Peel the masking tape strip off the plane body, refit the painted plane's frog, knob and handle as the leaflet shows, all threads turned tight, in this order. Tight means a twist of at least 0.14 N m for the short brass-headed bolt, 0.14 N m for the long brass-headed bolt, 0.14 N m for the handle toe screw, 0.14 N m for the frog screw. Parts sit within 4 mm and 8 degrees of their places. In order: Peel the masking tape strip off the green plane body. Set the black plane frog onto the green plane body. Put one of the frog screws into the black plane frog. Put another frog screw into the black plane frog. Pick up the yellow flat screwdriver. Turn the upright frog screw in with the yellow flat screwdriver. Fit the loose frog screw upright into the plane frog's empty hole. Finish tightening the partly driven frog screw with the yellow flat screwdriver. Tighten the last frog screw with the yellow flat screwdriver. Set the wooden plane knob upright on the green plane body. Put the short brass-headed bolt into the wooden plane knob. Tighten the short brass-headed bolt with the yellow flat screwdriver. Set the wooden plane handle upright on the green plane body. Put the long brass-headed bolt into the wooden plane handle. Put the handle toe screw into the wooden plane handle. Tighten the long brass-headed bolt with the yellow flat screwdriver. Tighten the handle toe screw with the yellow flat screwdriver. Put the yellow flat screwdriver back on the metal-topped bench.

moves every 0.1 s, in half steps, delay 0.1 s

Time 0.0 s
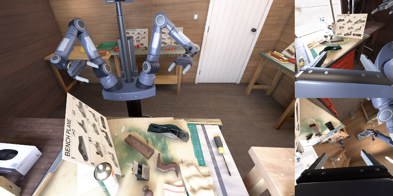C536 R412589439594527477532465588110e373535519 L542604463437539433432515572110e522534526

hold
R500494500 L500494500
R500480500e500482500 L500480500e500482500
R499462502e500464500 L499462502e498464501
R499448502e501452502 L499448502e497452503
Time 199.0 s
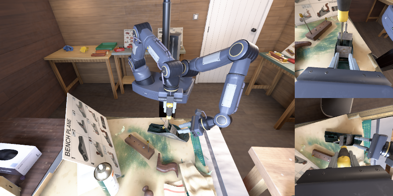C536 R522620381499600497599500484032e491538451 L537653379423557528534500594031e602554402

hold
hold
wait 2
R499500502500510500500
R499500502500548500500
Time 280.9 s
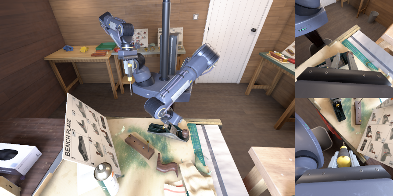C536 R467591439498597474437479426032e428529521 L533630378554574540558501419024e559555396

L470504490492568517500
L468504491495568518500
L466504491497568518500
L464504490499568519500e511484509
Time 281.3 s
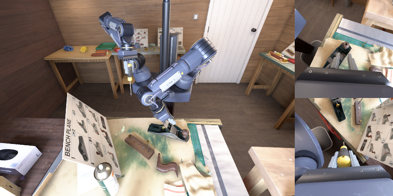C536 R467591439498597474437479426032e428529521 L526631375557582509513501401024e557550399

L464504492501568518500e516488506
L465504494503568518500e520490504
L463502496505566517500
L460502497507568517500
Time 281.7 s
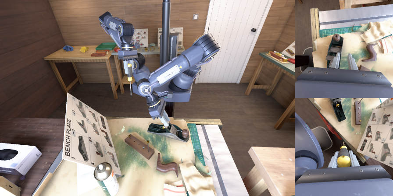C536 R467591439498597474437479426032e428529521 L518633373544589485464501407024e560546401

L460502497508568514500
L460504497512568513500
L458502498514568513500
L458502500514568513500e528516488
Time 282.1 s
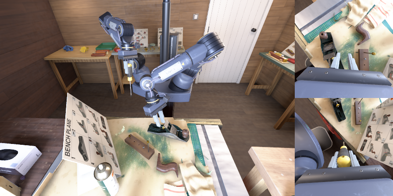C536 R467591439498597474437479426032e428529521 L509633372524594475425502434024e564545402

L459502502515568510500e524522482
L457504504517570508500e517526480
L457504504516568506500e509528481
L458504506516568504500e502534479
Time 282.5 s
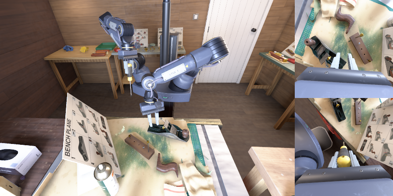C536 R467591439498597474437479426032e428529521 L500634372506597478402501478024e569549399

L458502506517568501500e493538475
L458502506516568499500e482540476
L456502505517568495500e470544477
L450504507515568494500
